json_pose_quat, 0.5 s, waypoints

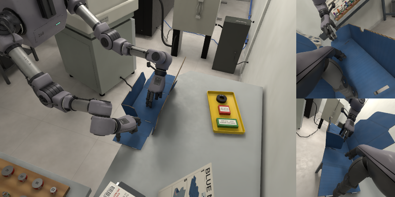R 636 -219 841, 5 16 -99, 35 92 17, 96, tips 15 -12 123, 26 106 124, 5 106 125, -11 40 66, -27 38 59. L 644 49 815, 1 -3 -100, -6 100 -3, 96, tips 14 12 122, 26 -105 124, 5 -106 126, -11 -40 66, -27 -38 60. Base. Camera 982 -754 1695, -29 64 -71, 91 42 1
{"right": {"position": [0.636, -0.219, 0.841], "rotation": [0.011, 0.181, 0.980, 0.082], "gripper": 0.096, "thumb": [0.015, -0.012, 0.123], "index": [0.026, 0.106, 0.124], "middle": [0.005, 0.106, 0.125], "ring": [-0.011, 0.040, 0.066], "little": [-0.027, 0.038, 0.059]}, "left": {"position": [0.644, 0.049, 0.815], "rotation": [0.007, -0.028, 0.999, -0.017], "gripper": 0.096, "thumb": [0.014, 0.012, 0.122], "index": [0.026, -0.105, 0.124], "middle": [0.005, -0.106, 0.126], "ring": [-0.011, -0.040, 0.066], "little": [-0.027, -0.038, 0.060]}, "base": [0.000, 0.000, 0.000]}

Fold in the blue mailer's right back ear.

{"right": {"position": [0.671, -0.245, 0.842], "rotation": [0.026, 0.360, 0.930, 0.068], "index": [0.026, 0.105, 0.125], "middle": [0.005, 0.107, 0.126], "ring": [-0.012, 0.040, 0.066]}, "left": {"position": [0.640, 0.050, 0.804], "rotation": [0.002, -0.028, 1.000, -0.009], "gripper": 0.088, "thumb": [0.013, 0.007, 0.123], "middle": [0.005, -0.100, 0.128], "ring": [-0.011, -0.039, 0.067]}}
